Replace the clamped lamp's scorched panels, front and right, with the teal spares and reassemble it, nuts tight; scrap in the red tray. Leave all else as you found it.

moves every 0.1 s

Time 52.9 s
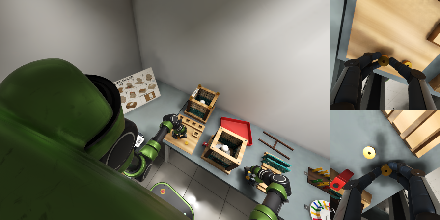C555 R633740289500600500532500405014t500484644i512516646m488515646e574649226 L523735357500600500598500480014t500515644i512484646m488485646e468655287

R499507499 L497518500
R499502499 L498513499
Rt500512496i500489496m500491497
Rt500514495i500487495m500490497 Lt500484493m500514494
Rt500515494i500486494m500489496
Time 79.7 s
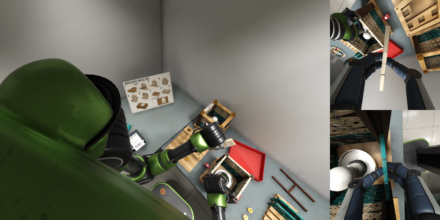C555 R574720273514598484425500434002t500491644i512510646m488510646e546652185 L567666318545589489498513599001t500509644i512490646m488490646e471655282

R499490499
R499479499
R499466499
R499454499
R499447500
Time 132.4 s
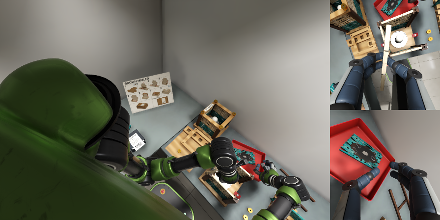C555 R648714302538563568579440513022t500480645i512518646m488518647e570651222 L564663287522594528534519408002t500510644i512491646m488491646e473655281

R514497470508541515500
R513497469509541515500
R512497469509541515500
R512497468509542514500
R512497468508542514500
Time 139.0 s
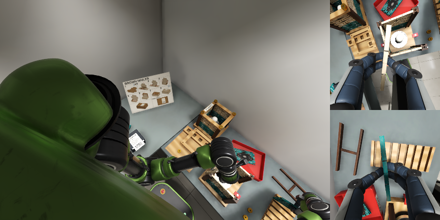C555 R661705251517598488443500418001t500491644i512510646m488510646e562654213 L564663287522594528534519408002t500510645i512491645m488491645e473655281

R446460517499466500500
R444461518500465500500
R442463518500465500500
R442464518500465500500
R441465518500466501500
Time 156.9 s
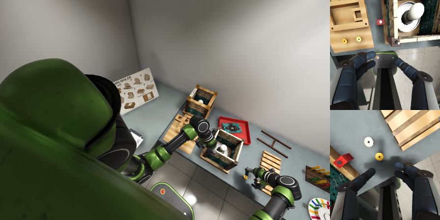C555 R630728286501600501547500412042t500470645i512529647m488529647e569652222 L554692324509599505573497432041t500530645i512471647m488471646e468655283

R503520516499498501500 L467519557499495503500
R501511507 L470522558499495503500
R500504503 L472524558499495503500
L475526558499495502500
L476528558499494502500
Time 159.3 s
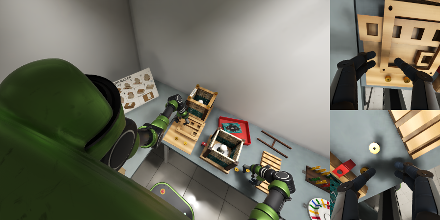C555 R631733290500600500549500413042t500470645i512529647m488529647e573649226 L529727385500600500586500449041t500530645i512471647m488471646e481645319

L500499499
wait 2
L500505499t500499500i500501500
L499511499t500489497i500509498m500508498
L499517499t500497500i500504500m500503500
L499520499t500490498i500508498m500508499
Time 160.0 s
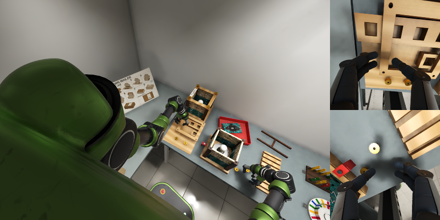C555 R631733290500600500549500413042t500470645i512529647m488529647e573649226 L529731385500600500586500449031t500524644i512476646m488476646e482644320

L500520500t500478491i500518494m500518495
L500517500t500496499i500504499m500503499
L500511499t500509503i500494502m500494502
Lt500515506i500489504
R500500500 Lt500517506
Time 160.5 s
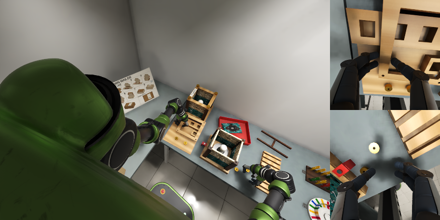C555 R631733291500600500549500413042t500470645i512529647m488529647e574649227 L530737386500600500586500449030t500524645i512477647m488477646e483642324

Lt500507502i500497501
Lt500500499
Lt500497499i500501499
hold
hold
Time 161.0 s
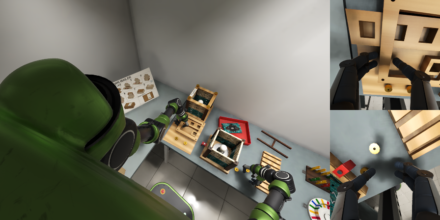C555 R631733290500600500549500413042t500470645i512529647m488529647e574649226 L529737385500600500586500449033t500526646i512476646m488476647e483642323

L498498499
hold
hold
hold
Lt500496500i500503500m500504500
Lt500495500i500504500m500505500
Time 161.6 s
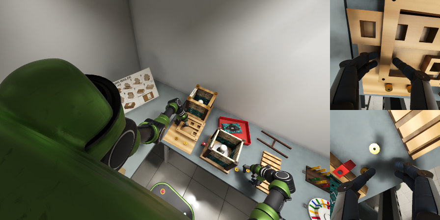C555 R631733290500600500549500413042t500470645i512529647m488529647e574649226 L529737385500600500586500449031t500525646i512477646m488476647e483642323

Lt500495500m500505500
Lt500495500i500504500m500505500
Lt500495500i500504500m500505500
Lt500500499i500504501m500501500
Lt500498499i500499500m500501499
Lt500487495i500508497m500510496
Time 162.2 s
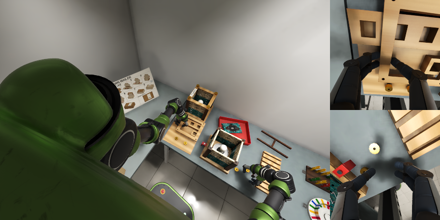C555 R631733290500600500549500413042t500470645i512529647m488529647e574649226 L529737385500600500586500449022t500520645i512481647m488481647e483642323

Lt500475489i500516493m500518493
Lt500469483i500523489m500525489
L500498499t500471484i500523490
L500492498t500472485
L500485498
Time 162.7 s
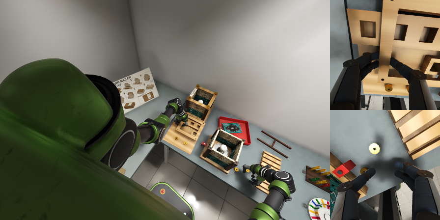C555 R631733290500600500549500413042t500470645i512529647m488529647e574649226 L529736385500600500586500449017t500516644i512482646m488482646e483642323

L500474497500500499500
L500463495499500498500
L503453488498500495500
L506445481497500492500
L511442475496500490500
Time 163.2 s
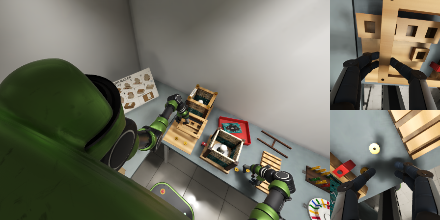C555 R631733290500600500549500413042t500470645i512529647m488529647e574649226 L530721382504600499586496449017t500517644i512482646m488482646e479647314

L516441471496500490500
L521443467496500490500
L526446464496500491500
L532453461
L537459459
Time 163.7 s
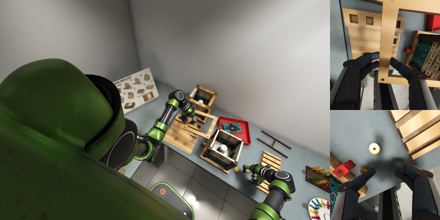C555 R631733290500600500549500413042t500470645i512529647m488529647e574649226 L540698369517598494585482450017t500516644i512482646m488482646e477651304

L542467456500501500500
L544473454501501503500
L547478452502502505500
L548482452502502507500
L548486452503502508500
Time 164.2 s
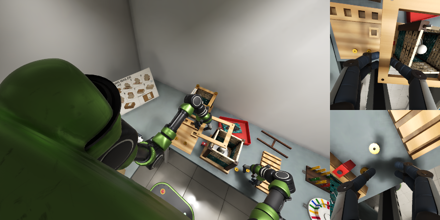C555 R631733291500600500549500413042t500470645i512529647m488529647e574649226 L557688353513599495584486448017t500516644i512482646m488482646e481651299

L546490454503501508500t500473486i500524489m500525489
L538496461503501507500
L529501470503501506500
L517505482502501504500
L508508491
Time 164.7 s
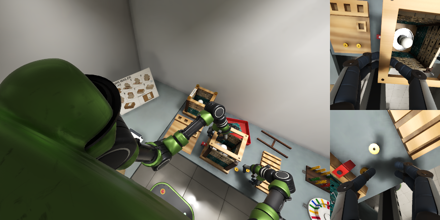C555 R631734291500600500549500413042t500470645i512529647m488529647e573649227 L574686336501600500584499446017t500517644i512482646m488482646e489650297

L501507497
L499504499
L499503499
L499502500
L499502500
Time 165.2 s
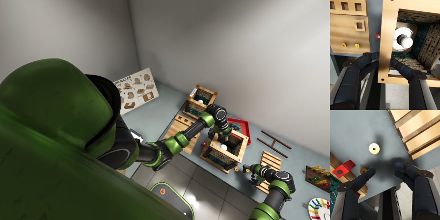C555 R631733290500600500549500413042t500470645i512529647m488529647e573649226 L575689335500600500584500446017t500517644i512482646m488482646e490650297

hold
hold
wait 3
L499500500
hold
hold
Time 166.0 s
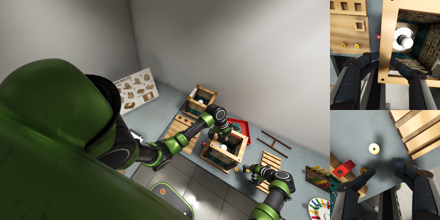C555 R631733291500600500549500413042t500470645i512529647m488529647e573649226 L574689336500600500584500446017t500517644i512482646m488482646e489650297

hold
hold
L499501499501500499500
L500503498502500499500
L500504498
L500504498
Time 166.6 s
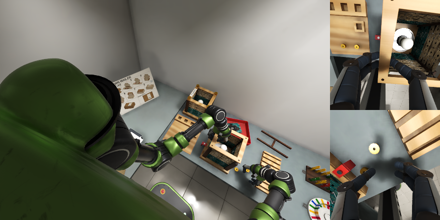C555 R631733291500600500549500413042t500470645i512529647m488529647e573649226 L575690335501600501584500446017t500517644i512482646m488482646e489650296

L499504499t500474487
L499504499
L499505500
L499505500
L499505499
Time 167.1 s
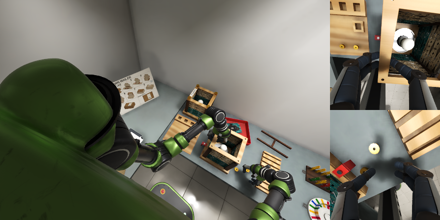C555 R631733291500600500549500413042t500470645i512529647m488529647e573649227 L575693335501600502584500446017t500517644i512482646m488482646e489650296

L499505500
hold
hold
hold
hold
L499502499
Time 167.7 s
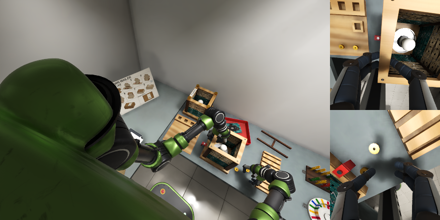C555 R631733291500600500549500413042t500470645i512529647m488529647e573649227 L575694335501600502584500446017t500517644i512482646m488482646e489650296

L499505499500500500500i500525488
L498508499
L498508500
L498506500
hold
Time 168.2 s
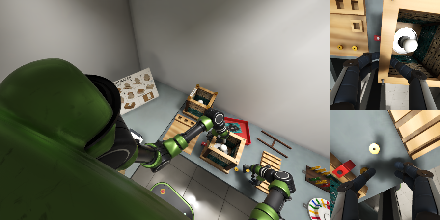C555 R631733291500600500549500413042t500470645i512529647m488529647e573649226 L575697335500600502584501446017t500517644i512482646m488482646e488650296

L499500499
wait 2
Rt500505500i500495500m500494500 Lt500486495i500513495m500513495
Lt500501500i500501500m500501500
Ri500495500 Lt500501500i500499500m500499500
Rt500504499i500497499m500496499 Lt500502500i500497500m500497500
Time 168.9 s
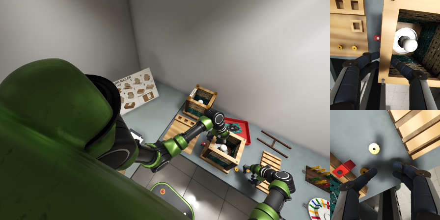C555 R631733291500600500549500413033t500474645i512525647m488524647e574649227 L575697335500600502584501446020t500519645i512482646m488481646e488650296

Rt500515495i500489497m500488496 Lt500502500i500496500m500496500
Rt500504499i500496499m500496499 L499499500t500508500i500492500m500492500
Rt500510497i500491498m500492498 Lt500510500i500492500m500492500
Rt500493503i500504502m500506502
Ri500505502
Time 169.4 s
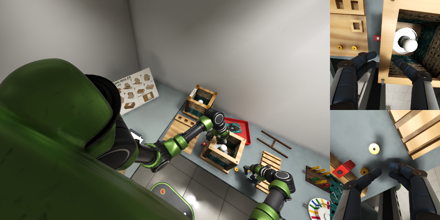C555 R631733291500600500549500413015t500484643i512517645m488516645e573649227 L575697335500600502584501446039t500529645i512473646m488472646e488650296

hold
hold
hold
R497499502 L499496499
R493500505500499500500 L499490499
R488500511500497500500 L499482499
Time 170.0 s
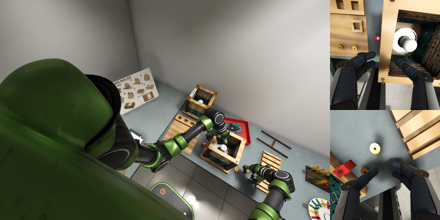C555 R631733291500600500549500413028t500477646i512522647m488522646e573649227 L575696335500600502584500446042t500530645i512471646m488471646e488650296

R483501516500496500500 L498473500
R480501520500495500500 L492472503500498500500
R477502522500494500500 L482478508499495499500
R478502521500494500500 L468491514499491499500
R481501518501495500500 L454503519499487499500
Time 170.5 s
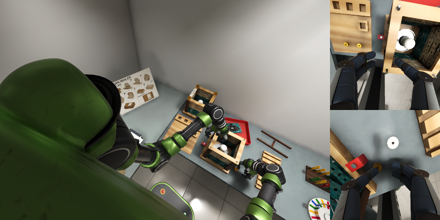C555 R623735299500600499555499417028t500477646i512522647m488522647e572649230 L570687337501600501587500450042t500530645i512471646m488471646e486651296

R487500513 L446515522499485499500
L444526523499485499500
L446535522499486500500
L448542521500486501500
L450545519500486501500
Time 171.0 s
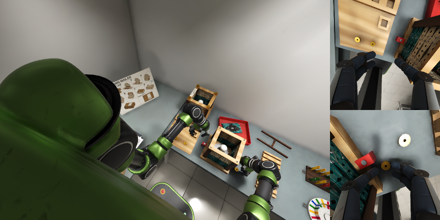C555 R620735302500600500558500418028t500477646i512522647m488522647e572649231 L549698347502600500595498469042t500530645i512471646m488471646e473654289

L451547518500486501500
L452548517500486501500
L454550517501487501500
L457550516501487501500
L462549514501488501500
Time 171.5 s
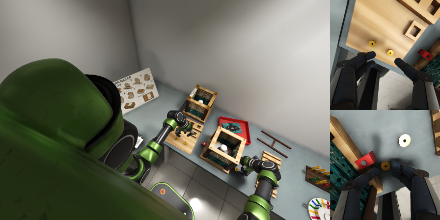C555 R620735302500600500558500418028t500477646i512522647m488522647e572649231 L529718354501600500599499488042t500530645i512471646m488471646e466655283

R499500499 L469543511500490501500
L479533507500493501500
L487520504501496501500
L494510501
hold
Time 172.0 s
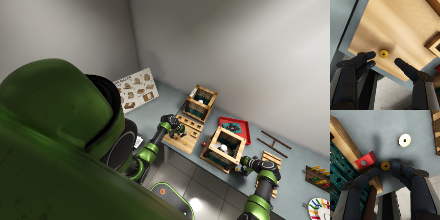C555 R620735302500600500558500418028t500477646i512522647m488522647e572649231 L520731358500600500600500498042t500530645i512471646m488471646e466655282

hold
L500499499500500500500
hold
L499500500t500497500i500503500m500504500
R500503499 L499505500t500496500i500504500
R500507499 L499510500m500504500
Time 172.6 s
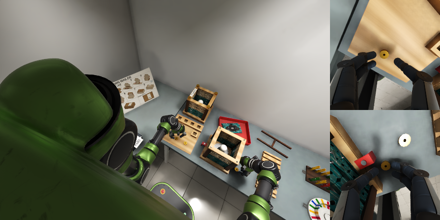C555 R620735302500600500558500418028t500477646i512522647m488522647e572649231 L520732358500600500600500498037t500528645i512473646m488474646e466655283

R499512499 L499515499t500496500i500504500m500504500
R500514500 L499518499t500498500i500501500m500502500
R499514499 L499518499t500488497i500509498m500509498
R499512499 L499515500t500497500i500502500m500503500
L499509500t500486496i500511497m500511497
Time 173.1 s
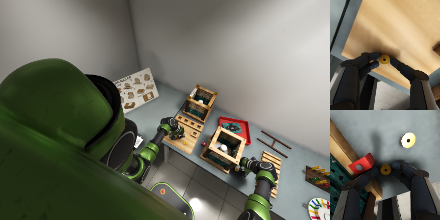C555 R620741302500600500558500418028t500477645i512522647m488522647e574648233 L520739358500600500600500498022t500519644i512480645m488481645e467655284

Lt500505502i500497501m500496501
R499502499
Rt500498500 Lt500508503i500494502m500494502
Lt500503501i500497501
Lm500499500
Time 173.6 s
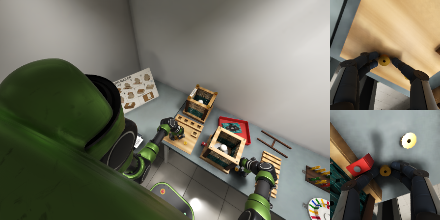C555 R620742302500600501557501418027t500478645i512522647m488522647e575647234 L520740358500600500600500498030t500524646i512477647m488477647e467655285

Rt500503501i500496500m500496500 Lt500495500i500504500m500505500
Ri500495500m500495500 Lt500494500i500505500
Rt500504500i500495500m500495500 Li500505500m500505500
Rt500505500i500495500m500495500 Lt500494500i500505500m500506500
Rt500506500i500495500m500495500 Lt500494500i500505500m500506500
